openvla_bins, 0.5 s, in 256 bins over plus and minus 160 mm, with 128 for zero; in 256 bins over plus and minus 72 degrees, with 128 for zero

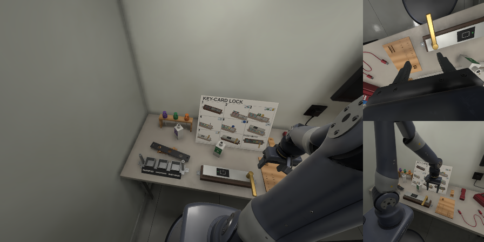R 386 202 603, 0 68 74, -99 -12 11, 70. Base. Camera 768, 0 -68 -73

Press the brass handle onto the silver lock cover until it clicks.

done
